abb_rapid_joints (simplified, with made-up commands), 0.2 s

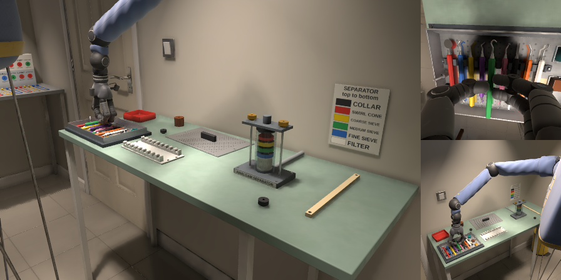R joints 82 18 -112 82 -59 -6 -79, 805 -11 895, 5 8 -100, -60 -80 -9, 4, tips 0 -14 158, 15 12 160, -15 12 160. Torso joints 931. Base. Camera -481 -652 1267, 94 12 -32, 13 -99 0
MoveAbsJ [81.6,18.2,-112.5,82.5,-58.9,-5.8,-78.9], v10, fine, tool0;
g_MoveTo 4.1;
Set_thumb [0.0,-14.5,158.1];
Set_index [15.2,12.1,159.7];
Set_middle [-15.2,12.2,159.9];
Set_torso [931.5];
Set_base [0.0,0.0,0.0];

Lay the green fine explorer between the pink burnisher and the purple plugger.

MoveAbsJ [81.1,17.7,-113.0,82.3,-58.5,-7.3,-78.6], v50, fine, tool0;
g_MoveTo 0.0;
Set_thumb [0.0,-11.2,156.3];
Set_index [15.2,9.4,158.5];
Set_middle [-15.2,8.5,158.0];
